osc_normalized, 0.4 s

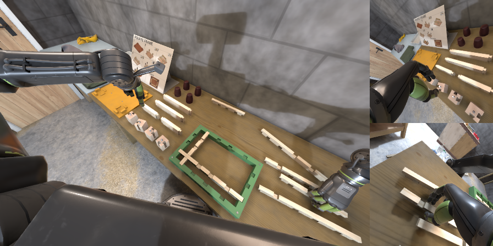R 253 -505 24, 8 -4 -100, -88 46 -9, 27, tips 15 26 124, 24 68 125, 6 68 125, -10 40 67, -21 39 59. L 440 262 255, 0 0 -100, -87 -50 0, 28, tips 15 -25 125, 23 -68 126, 7 -68 126, -10 -40 66, -22 -39 60. Base. Camera 95 13 603, 59 11 -80, 19 -98 0

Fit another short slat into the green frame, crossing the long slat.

[0.000, 0.000, 0.000, 0.000, 0.000, 0.000, 0.99, 0.009, 0.067, 0.000, -0.015, -0.043, 0.000, -0.011, -0.044, 0.000, 0.000, 0.000, 0.000, 0.000, 0.000, 0.000, 0.000, 0.000, 0.000, 0.000, 0.000, 0.000, 0.42, 0.000, 0.000, 0.000, 0.000, 0.000, 0.000, 0.000, 0.000, 0.000, 0.000, 0.000, 0.000, 0.000, 0.000, 0.000, 0.000, 0.000, 0.000]
